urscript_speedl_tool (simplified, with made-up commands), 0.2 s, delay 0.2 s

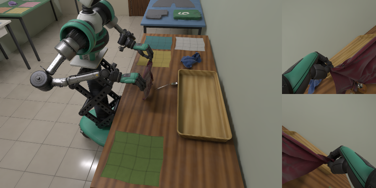R -16 688 844, 57 82 -4, 82 -57 -7, 0, tips 15 55 118, 25 54 125, 4 55 125, -12 49 122, -27 52 109. L 34 678 1122, 48 87 -14, -83 50 25, 0, tips 15 -60 116, 25 -58 126, 4 -52 124, -12 -49 121, -27 -51 110. Base. Camera 1680, -2 66 75, 100 3 0

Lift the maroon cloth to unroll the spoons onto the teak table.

right: speedl(in_tool([0.000, 0.000, 0.000, 0.00, 0.00, 0.00]), a=5)
right: rq_move(255)
right: set_thumb([0.000, 0.000, 0.000])
right: set_index([0.000, 0.000, 0.000])
right: set_middle([0.000, 0.000, 0.000])
right: set_ring([0.000, 0.000, 0.000])
right: set_little([0.000, 0.000, 0.000])
left: speedl(in_tool([0.000, 0.000, 0.000, 0.00, 0.00, 0.00]), a=5)
left: rq_move(255)
left: set_thumb([0.000, 0.000, 0.000])
left: set_index([0.000, 0.000, 0.000])
left: set_middle([0.000, 0.000, 0.000])
left: set_ring([0.000, 0.000, 0.000])
left: set_little([0.000, 0.000, 0.000])
set_base([0.000, 0.000, 0.00])
